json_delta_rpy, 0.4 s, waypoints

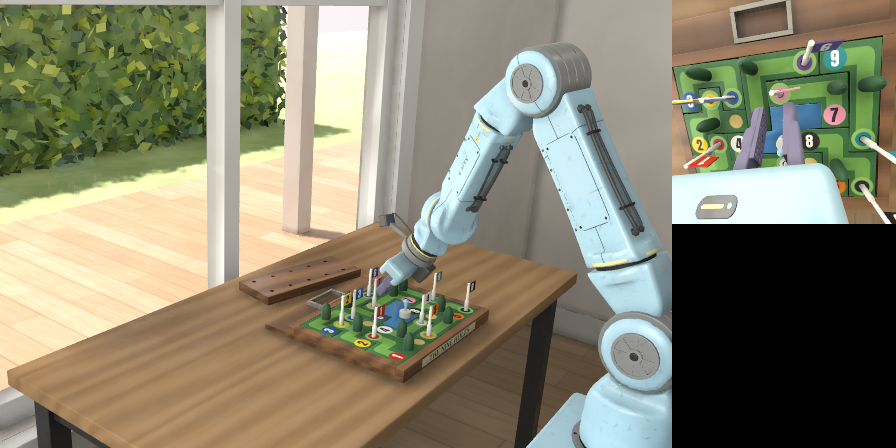R 553 -85 855, 57 5 -82, 9 -100 0, 19. Base. Camera -131 1047 1407, 56 -77 -31, -80 -60 5

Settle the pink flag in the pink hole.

{"arm": {"position": {"x": 19.2, "y": 4.3, "z": -28.0}, "rotation": {"roll": 0.0, "pitch": -0.1, "yaw": 0.5}}, "base": {"forward": -0.3, "left": 0.0, "turn_left": 0.0}}
